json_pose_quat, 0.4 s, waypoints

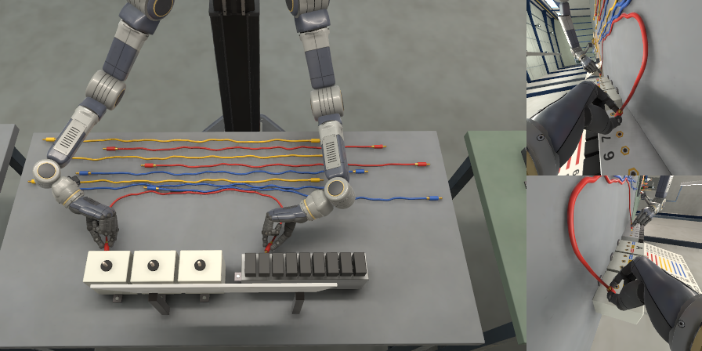R 660 -338 49, 80 12 -58, -12 99 4, 1, tips 13 36 124, 16 59 125, 7 45 64, -10 43 57, -21 41 52. L 667 106 50, 72 -39 -57, 45 89 -4, 0, tips 15 -36 124, 17 -58 126, 7 -44 64, -10 -42 57, -22 -41 52. Base. Camera 1076 81 1202, -47 1 -88, 1 100 0
{"right": {"position": [0.660, -0.338, 0.049], "rotation": [0.456, -0.044, 0.888, 0.046], "gripper": 0.001, "thumb": [0.013, 0.036, 0.124], "index": [0.016, 0.059, 0.125], "middle": [0.007, 0.045, 0.064], "ring": [-0.010, 0.043, 0.057], "little": [-0.021, 0.041, 0.052]}, "left": {"position": [0.667, 0.106, 0.050], "rotation": [0.444, 0.194, 0.866, -0.123], "gripper": 0.000, "thumb": [0.015, -0.036, 0.124], "index": [0.017, -0.058, 0.126], "middle": [0.007, -0.044, 0.064], "ring": [-0.010, -0.042, 0.057], "little": [-0.022, -0.041, 0.052]}, "base": [0.000, 0.000, 0.000]}

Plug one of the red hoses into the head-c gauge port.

{"right": {"gripper": 0.000, "thumb": [0.015, 0.043, 0.122], "index": [0.017, 0.053, 0.123]}, "left": {"rotation": [0.445, 0.193, 0.866, -0.123], "thumb": [0.016, -0.044, 0.122], "index": [0.017, -0.051, 0.124], "ring": [-0.010, -0.043, 0.056], "little": [-0.021, -0.041, 0.052]}}
